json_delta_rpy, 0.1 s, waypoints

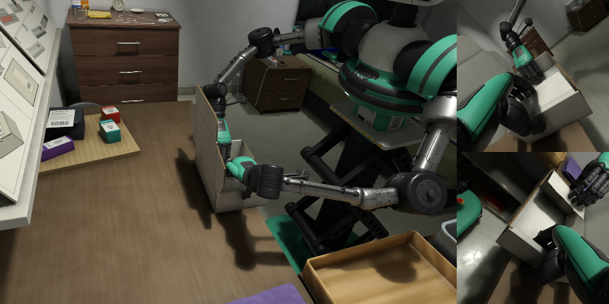R 479 -128 779, 4 -9 -100, 0 100 -9, 31, tips 15 24 124, 21 70 125, 4 69 125, -12 70 121, -28 72 109. L 496 88 838, -1 -34 -94, 3 94 -34, 57, tips 15 -10 125, 21 -82 125, 4 -83 126, -12 -83 122, -27 -85 109. Base. Camera 823 692 1402, -34 -75 -56, -93 34 11

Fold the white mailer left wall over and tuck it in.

{"right": {"position": {"x": -0.8, "y": -1.6, "z": -7.5}, "rotation": {"roll": -0.1, "pitch": 0.6, "yaw": 0.3}, "grip": 0.39, "thumb": {"thumb_x": 0.0, "thumb_y": -0.3, "thumb_z": -0.2}, "index": {"index_x": -0.1, "index_y": 12.2, "index_z": 1.8}, "middle": {"middle_x": 0.0, "middle_y": 0.4, "middle_z": -0.2}, "ring": {"ring_x": 0.0, "ring_y": -0.7, "ring_z": 0.0}, "little": {"little_x": 0.0, "little_y": -0.4, "little_z": 0.0}}, "left": {"position": {"x": 1.7, "y": -0.5, "z": -2.2}, "rotation": {"roll": 2.3, "pitch": -0.2, "yaw": 0.0}, "grip": 0.53, "thumb": {"thumb_x": 0.0, "thumb_y": -5.0, "thumb_z": 0.0}, "index": {"index_x": 0.0, "index_y": 5.5, "index_z": 0.0}, "middle": {"middle_x": 0.0, "middle_y": 6.0, "middle_z": 0.0}, "ring": {"ring_x": 0.0, "ring_y": 5.5, "ring_z": 0.0}, "little": {"little_x": 0.0, "little_y": 4.5, "little_z": 0.0}}, "base": {"forward": -0.2, "left": 0.4, "turn_left": 0.0}}
